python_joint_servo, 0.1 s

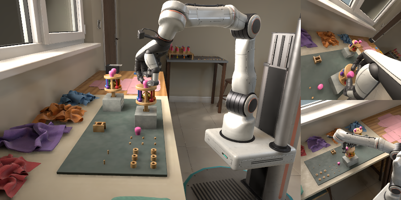R joints -23 2 90 -73 111 59, 547 56 189, 0 0 -100, 30 -95 0, 18, tips 24 38 154, 24 94 157, 9 62 105, -14 57 94, -31 56 84. Torso joints 244. Base. Camera 745 937 410, -23 -93 -30, -97 23 1
arm.servo_j([-0.393, 0.032, 1.578, -1.278, 1.943, 1.027])
arm.gripper.move(0.018)
arm.move_thumb(0.024, 0.038, 0.154)
arm.move_index(0.024, 0.094, 0.157)
arm.move_middle(0.009, 0.062, 0.105)
arm.move_ring(-0.014, 0.057, 0.094)
arm.move_little(-0.031, 0.056, 0.084)
torso.move(0.244)
base.move(0.000, 0.000, 0.000)

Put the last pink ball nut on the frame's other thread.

arm.servo_j([-0.393, 0.035, 1.535, -1.303, 1.989, 0.979])
arm.move_index(0.024, 0.095, 0.157)
arm.move_middle(0.009, 0.062, 0.106)
arm.move_ring(-0.014, 0.057, 0.093)
arm.move_little(-0.030, 0.056, 0.084)
